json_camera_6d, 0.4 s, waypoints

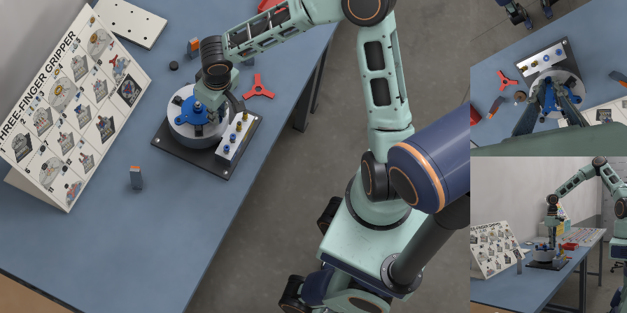R -42 -103 1911, -1 39 92, -60 73 -32, 16. Base. Camera 1849, 1 -39 -92
{"arm": {"position": [-0.042, -0.103, 1.911], "rotation": [0.800, 0.555, -0.229, -0.600, 0.735, -0.317], "gripper": 0.016}, "base": [0.000, 0.000, 0.000]}

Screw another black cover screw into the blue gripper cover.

{"arm": {"position": [-0.043, -0.103, 1.910], "rotation": [0.798, 0.557, -0.231, -0.603, 0.731, -0.318], "gripper": 0.000}, "base": [0.000, 0.000, 0.000]}
